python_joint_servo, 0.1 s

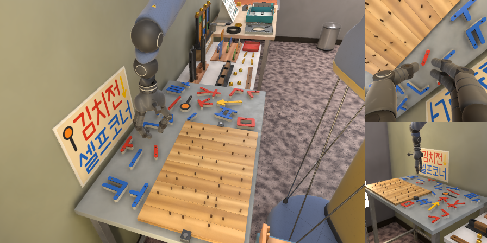R joints 101 17 -123 89 -59 9 138, 829 -41 134, 4 1 -100, 91 41 4, 26, tips 0 -28 175, 15 21 177, -15 21 177. Torso joints 817. Base. Camera 685 655 724, 4 -78 -62, -100 0 -5
arm.servo_j([1.759, 0.290, -2.151, 1.556, -1.027, 0.151, 2.416])
arm.gripper.move(0.026)
arm.move_thumb(0.000, -0.028, 0.175)
arm.move_index(0.015, 0.021, 0.177)
arm.move_middle(-0.015, 0.021, 0.177)
torso.move(0.817)
base.move(0.000, 0.000, 0.000)

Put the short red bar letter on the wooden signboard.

arm.servo_j([1.722, 0.294, -2.143, 1.538, -1.027, 0.116, 2.521])
arm.gripper.move(0.021)
arm.move_thumb(0.000, -0.025, 0.176)
base.move(0.000, 0.000, 0.001)
